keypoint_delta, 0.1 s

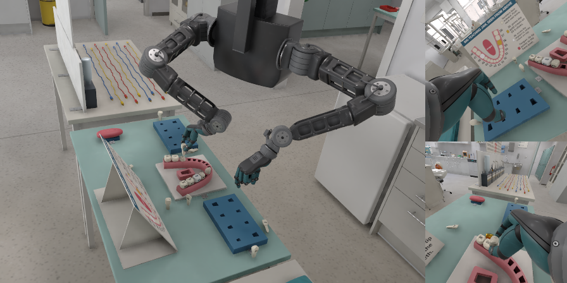R -33 953 1386, -42 88 -22, -43 1 90, 9, tips 15 29 124, 15 61 125, 7 45 63, -10 43 56. L 208 910 1115, 0 100 -1, 90 0 43, 28, tips 15 -17 124, 15 -77 125, 6 -43 74, -10 -40 66. Base. Camera 1082, 5 55 83, 100 -9 0

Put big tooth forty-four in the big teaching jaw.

R543499471520501485519501463t501512497i502489496m500500500r500499501 L500500500503500502495500498t500500500i500500500m500500500r500500500
